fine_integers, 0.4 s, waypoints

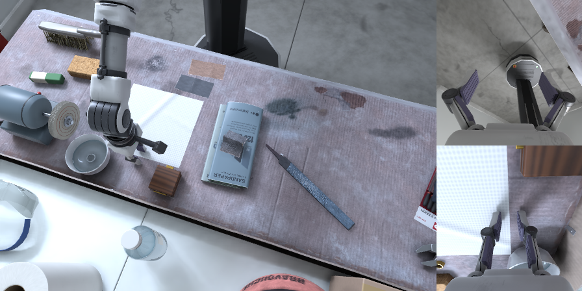R 599 -648 919, 0 0 -100, 72 -69 0, 27. L 680 247 1177, 0 0 -100, 0 -100 0, 96. Camera 956 -574 1664, -35 16 -92, 45 89 -1
59937,-64849,91877,-28859,-12327,-31,2680,68018,24710,117659,-31406,-2,36,9599

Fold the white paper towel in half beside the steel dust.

59780,-64857,91987,-28856,-12322,-33,2679,67997,24708,117669,-31416,-1,17,9600
